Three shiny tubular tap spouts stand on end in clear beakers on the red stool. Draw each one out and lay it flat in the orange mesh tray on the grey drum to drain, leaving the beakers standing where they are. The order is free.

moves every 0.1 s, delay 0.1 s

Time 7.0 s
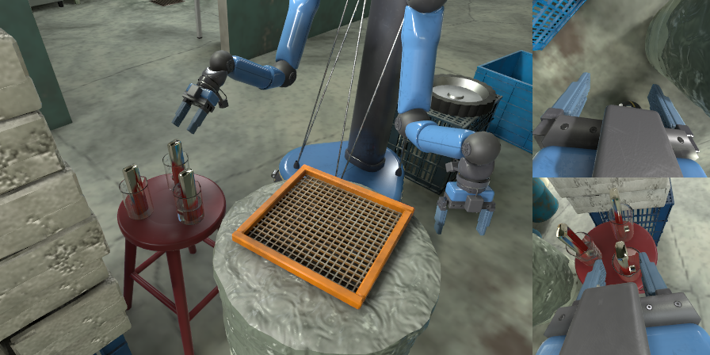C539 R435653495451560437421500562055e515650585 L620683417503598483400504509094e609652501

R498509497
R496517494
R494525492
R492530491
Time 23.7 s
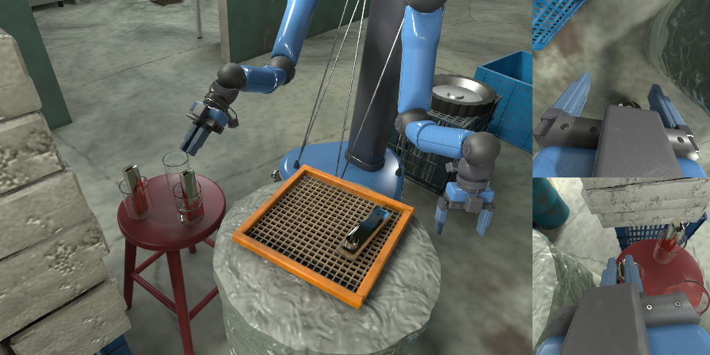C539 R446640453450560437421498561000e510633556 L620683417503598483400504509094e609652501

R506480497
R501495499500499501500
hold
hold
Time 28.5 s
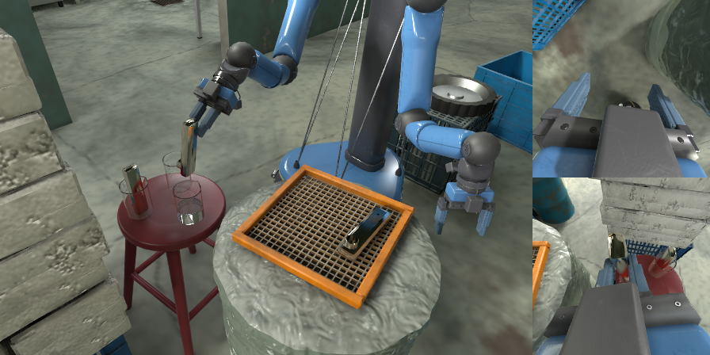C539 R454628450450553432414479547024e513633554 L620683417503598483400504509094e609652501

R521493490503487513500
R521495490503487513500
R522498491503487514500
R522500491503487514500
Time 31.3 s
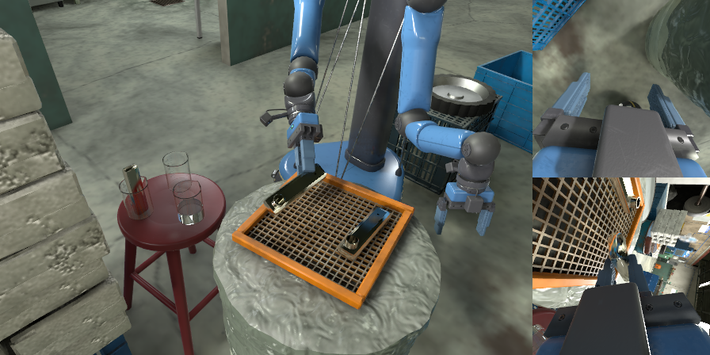C539 R523639420506552415533419452024e529630546 L620683417503598483400504509094e609652501

R521505493503487513500
R522504492503487513500
R526506491503487513500
R529506489502488512500
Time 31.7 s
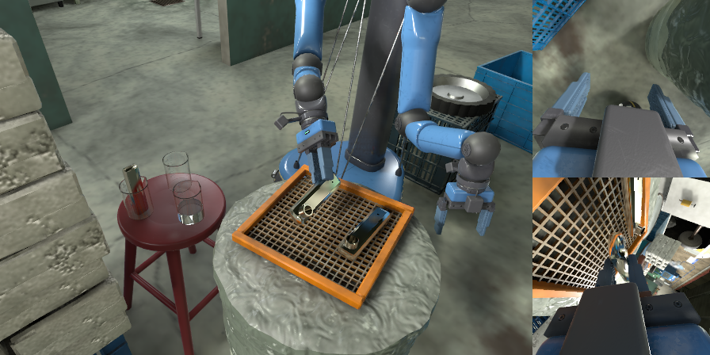C539 R533642416512559420557430457024e532625541 L620683417503598483400504509094e609652502

R525505490501493508500
R519503493500497504500
R510501497
hold
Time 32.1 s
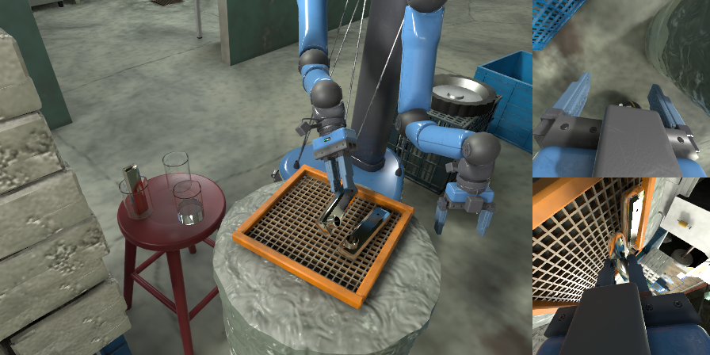C539 R542644413512561422566436460024e536621538 L620683417503598483400504509094e609652501

hold
hold
R500499500
R500503500
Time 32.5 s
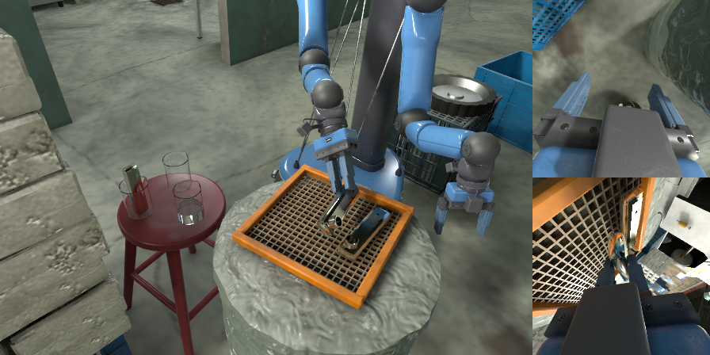C539 R541644413512561422565436460024e536621538 L620683417503598483400504509094e609652501

R499509501
R498513501
R498514501
R499513501
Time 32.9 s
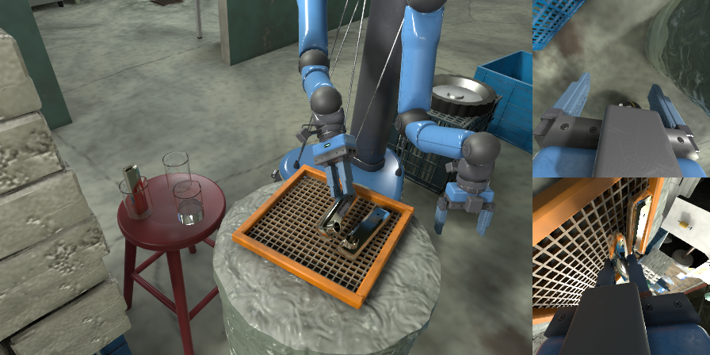C539 R541650413512561422566436460024e536622539 L620683417503598483400504509094e609652501

R499509501
R499505501500500500520
hold
hold
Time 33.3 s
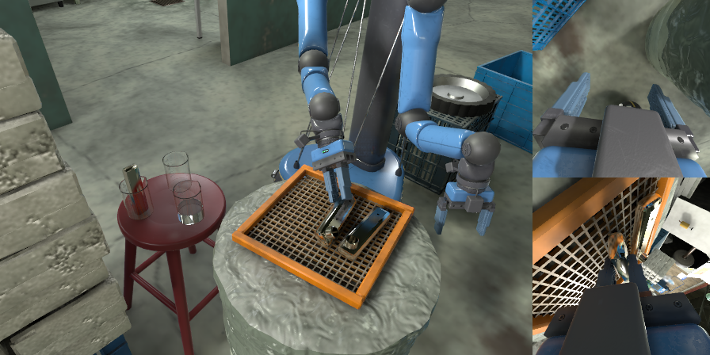C539 R541652413513561422565436460029e535623539 L620683417503598483400504509094e609652501

hold
hold
hold
R499500501
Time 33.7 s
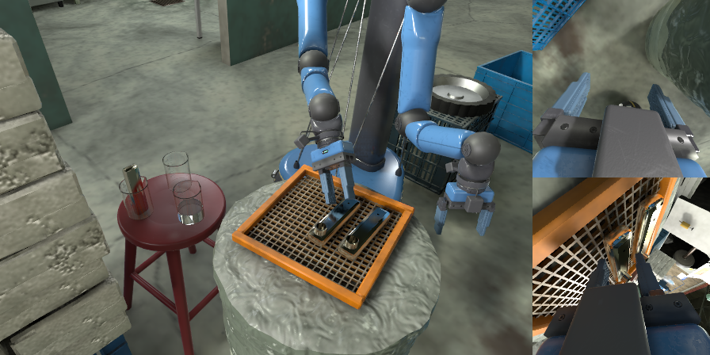C539 R540653413512561422565436460044e535623539 L620683417503598483400504509094e609652501

R496500502
R493500504
R491499506
R491499506
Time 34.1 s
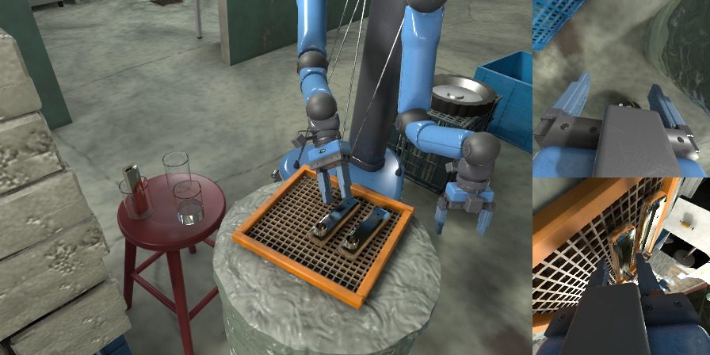C539 R538653415512561422566436460044e534625540 L620683417503598483400504509094e609652501

R492500505
R495500503
hold
hold
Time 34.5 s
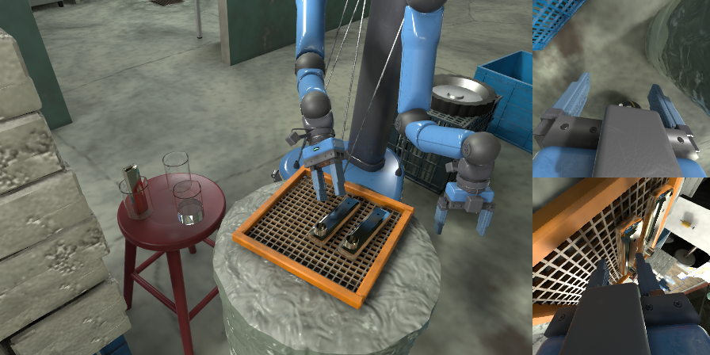C539 R535653416512561422565436460044e533626542 L620683417503598483400504509094e609652501

R500490500
R498480501
R489470504499503497500
R479466507499506493500
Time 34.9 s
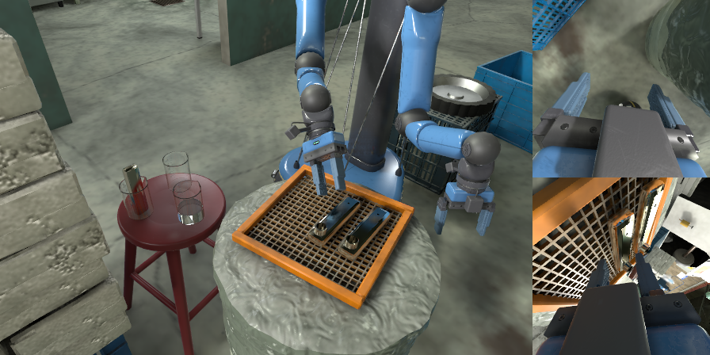C539 R534645417512560421564434459044e532626542 L620683417503598483400504509094e609652501

R472475510498510490500
R470487511497512488500
R471496510497513487500
R472498509496513487500
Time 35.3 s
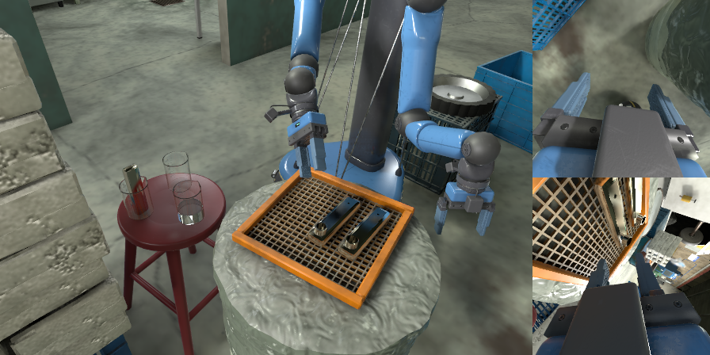C539 R521637422508556417543423453044e528629546 L620683417503598483400504509094e609652501

R472500510496513487500
R472501510497513487500
R473502509497514487500
R473503510497514487500
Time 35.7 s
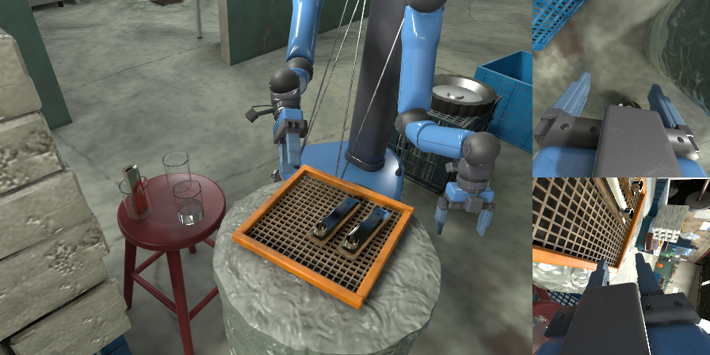C539 R508638426501550413517414451044e524634551 L620683417503598483400504509094e609652501

R473503510496513487500
R472503510496513487500
R472503510497513487500
R472504510497513487500
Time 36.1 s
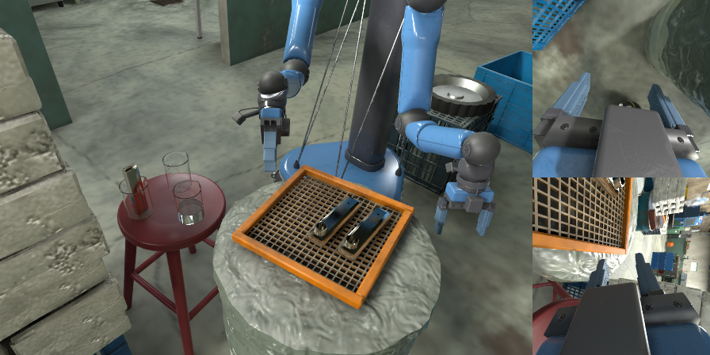C539 R496639430493546411489411455044e522637556 L620683417503598483400504509094e609652501

R472504510497513487500
R472503510497513487500
R473503510497513487500
R472504511496514487511
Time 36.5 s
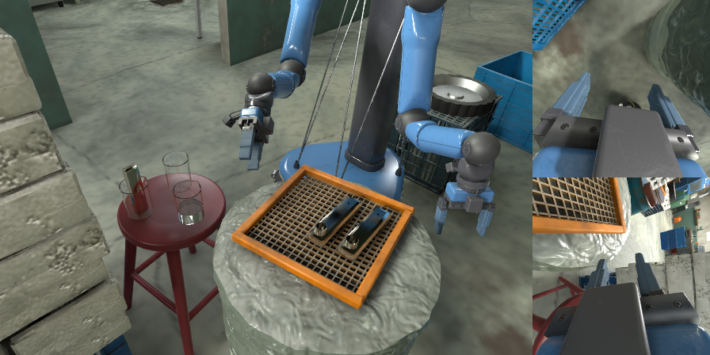C539 R484641435485544411463414464044e519639559 L620683417503598483400504509094e609652501

R472504511496514487500
R472504511497513487500
R473503510497513487500
R472504510497513487500
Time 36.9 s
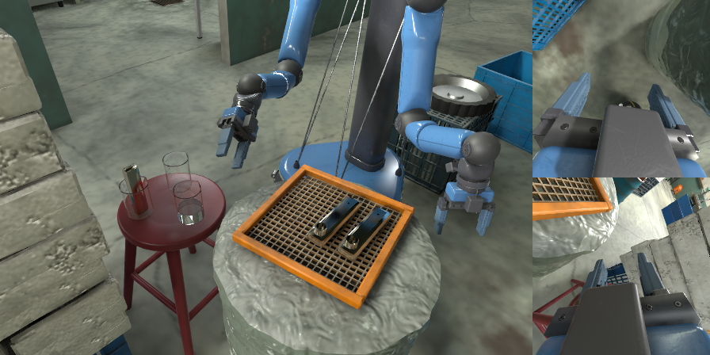C539 R471643440475543413440423479055e517639561 L620683417503598483400504509094e609652501

R472504511497513487500
R472504511497513487500
R473504511497513487500
R473504511497514487500
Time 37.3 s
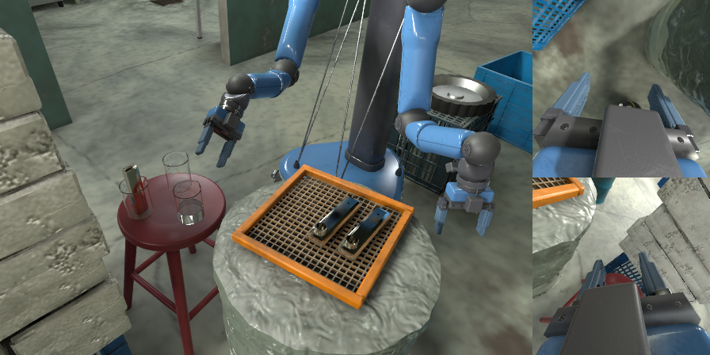C539 R459645445467545417423437497055e513639562 L620683417503598483400504509094e609652501

R473504511497514487500
R472504511497513487500
R472504511497513487500
R473505512496513487500
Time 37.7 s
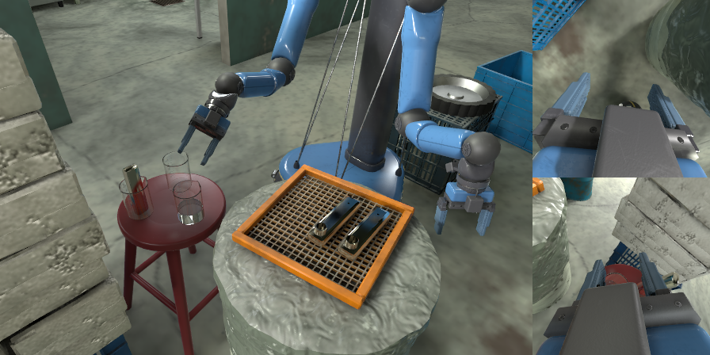C539 R446647450459548422413454517055e510638562 L620683417503598483400504509094e609652501

R473505512496513487500
R473505511497513487500
R473504511497513487500
R473505512497514487500
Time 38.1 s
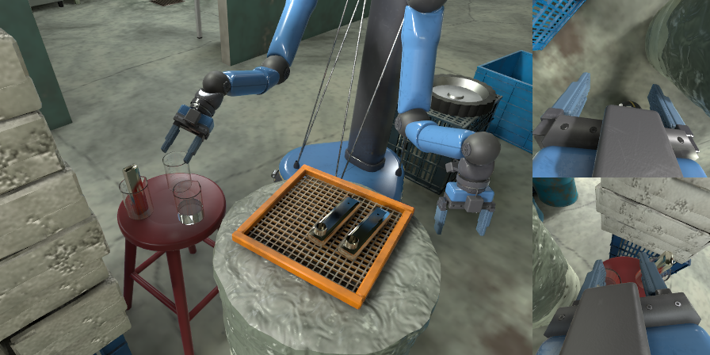C539 R434649455455553428411474537055e505635561 L620683417503598483400504509094e609652501

R473504512497514487500
R473505512497513487500
R468506513497512487500
R464507515497511489500
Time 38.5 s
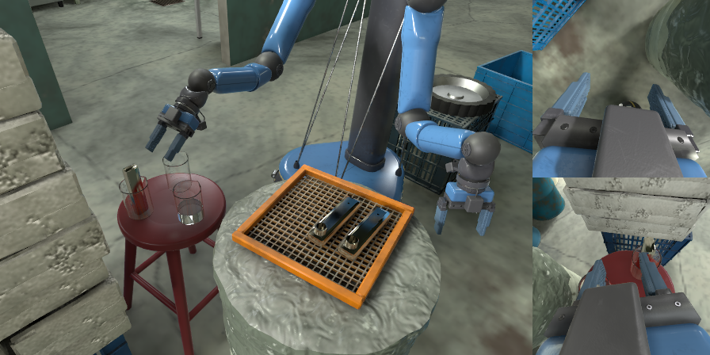C539 R421652460452559435417494555055e498631560 L620683417503598483400504509094e609652501

R469505513498507493500
R479503509500503497500
R490501505
R497499501
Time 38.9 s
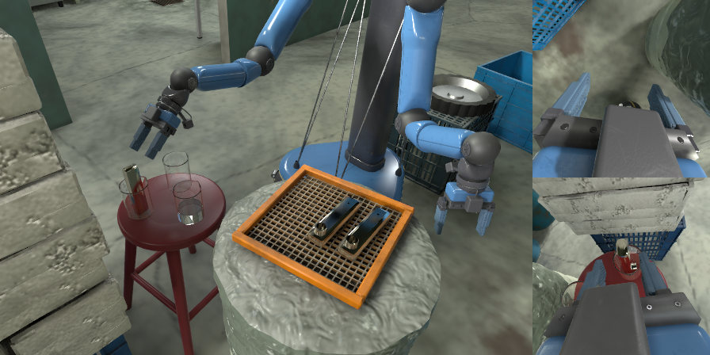C539 R411654464452562438421500561055e493627560 L620683417503598483400504509094e609652502

hold
hold
R498508498
R496517495
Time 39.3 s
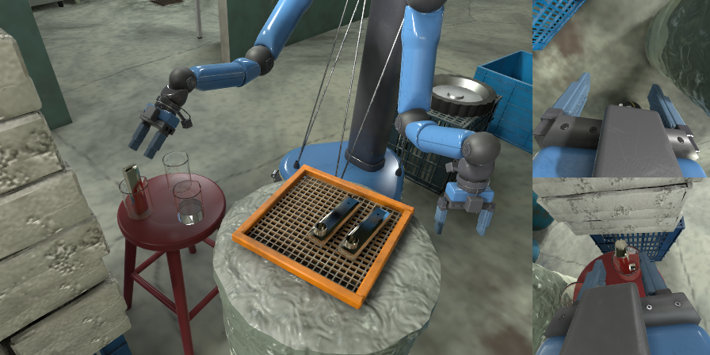C539 R411655464452562438421500561055e492627560 L620683417503598483400504509094e609652501

R494525491
R492529489
R494524492
R496515495500500500460
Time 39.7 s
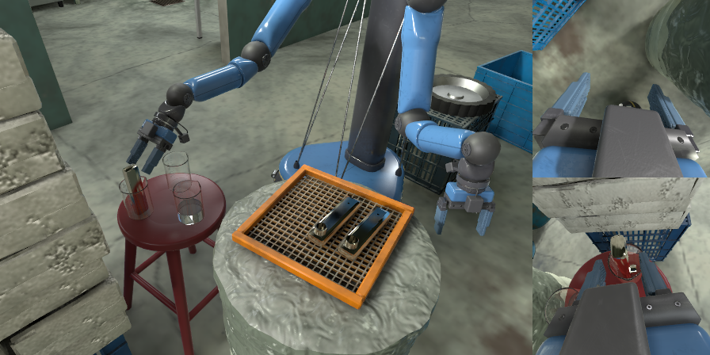C539 R408666460452562438421500561055e489621556 L620683417503598483400504509094e609652501

R498508497499500500460
R499504498500500500460
R499502500500500500460
R500499500500500500468
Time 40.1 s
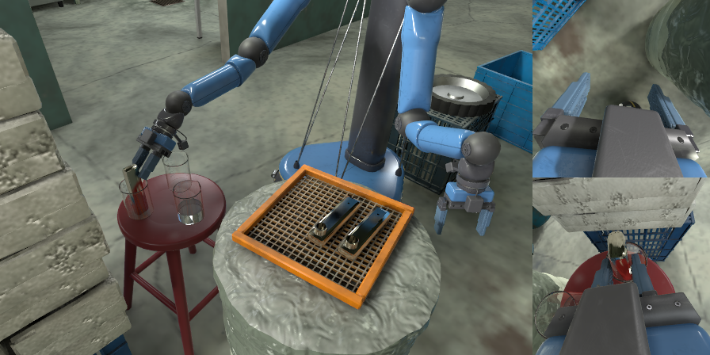C539 R407669459452561437421500561024e488618554 L620683417503598483400504509094e609652501

hold
hold
R500500500
hold
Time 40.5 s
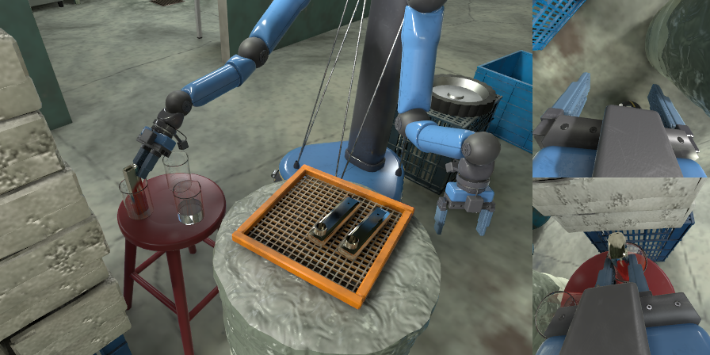C539 R407669459452561437421500561024e488618554 L620683417503598483400504509094e609652501

hold
hold
R500492500
R500481500
